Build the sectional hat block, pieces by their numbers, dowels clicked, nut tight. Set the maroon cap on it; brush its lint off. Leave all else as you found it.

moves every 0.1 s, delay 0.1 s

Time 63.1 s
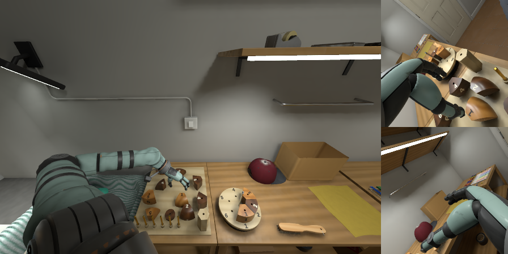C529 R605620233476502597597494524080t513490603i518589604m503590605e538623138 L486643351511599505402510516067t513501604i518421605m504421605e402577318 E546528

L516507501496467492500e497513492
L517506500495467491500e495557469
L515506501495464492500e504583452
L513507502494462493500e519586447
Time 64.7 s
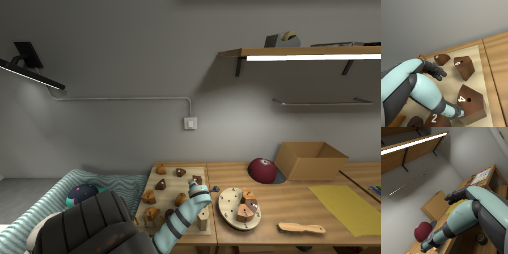C529 R605620233476502597597494524080t513490603i518589604m503590605e537623139 L508659355523595522559505419067t513501604i518421605m504421605e458639278 E546528

L511508500497461499500e551494509
L511508500498462500500e548490512
L509509501499467500500e540489512
L506511501499475500500
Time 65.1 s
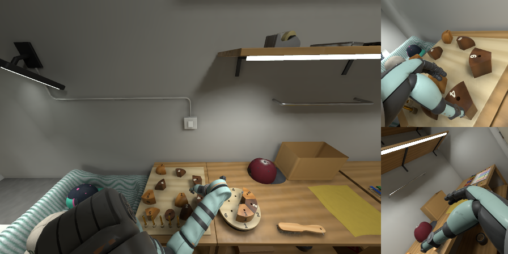C529 R605620233476502597597494524080t513490603i518589604m503590605e537623139 L513663355510595529594500467067t513501604i518421605m504421605e480637282 E546528

L503510501500485500500
L501504500500494500500
hold
hold
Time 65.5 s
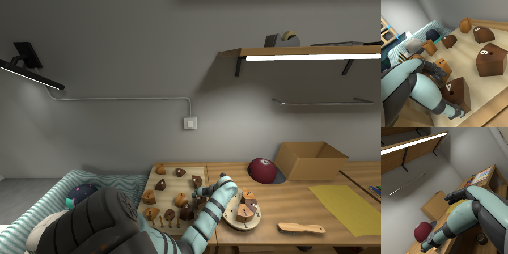C529 R605620233476502597597494524080t513490603i518589604m503590605e537623138 L514667355502596530600501492067t513501604i518421605m504421605e490633284 E546528

hold
hold
hold
L498500500
hold
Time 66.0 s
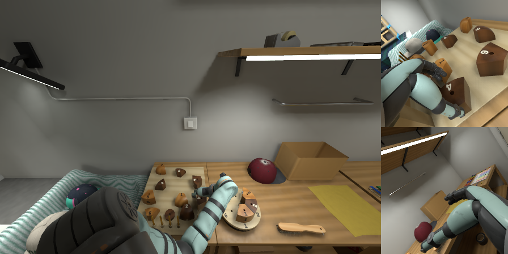C529 R605620233476502597597494524080t513490603i518589604m503590605e537623138 L514667355502596529600501492067t513501604i518421605m504421605e490633284 E546528

hold
hold
L498508501
L497516501500500499500
L497516500
